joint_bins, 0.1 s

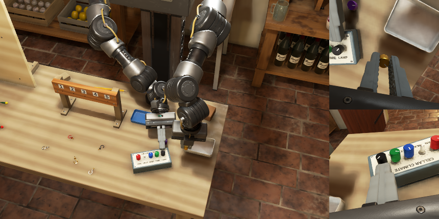R joints 69 -21 -118 48 -1 -50 -68, 674 221 49, 89 32 -33, 33 -94 0, 0. L joints 97 10 -143 38 -63 50 136, 673 308 93, -10 -6 -99, -21 98 -4, 15. Torso joints 733. Camera 1352 413 1106, -62 -17 -77, -27 96 1

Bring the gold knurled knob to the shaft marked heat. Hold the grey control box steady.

128 128 128 128 128 128 128 0 129 129 128 132 130 126 95 0 128
